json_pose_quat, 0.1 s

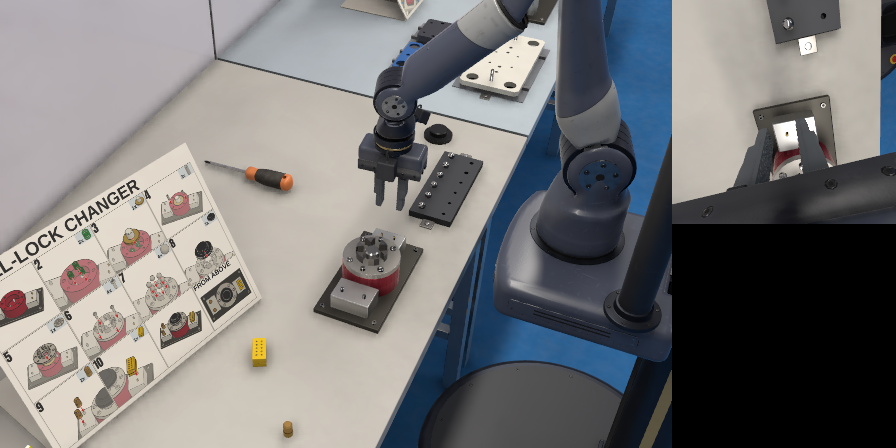R 381 90 103, 0 -1 -100, -100 -7 0, 27. Base. Camera 5 1190 1069, 30 -69 -66, -91 -40 0
{"arm": {"position": [0.381, 0.090, 0.103], "rotation": [0.002, 0.731, -0.682, 0.002], "gripper": 0.027}, "base": [0.000, 0.000, 0.000]}

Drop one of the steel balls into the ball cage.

{"arm": {"position": [0.370, 0.048, 0.089], "rotation": [0.002, 0.780, -0.626, 0.002]}}
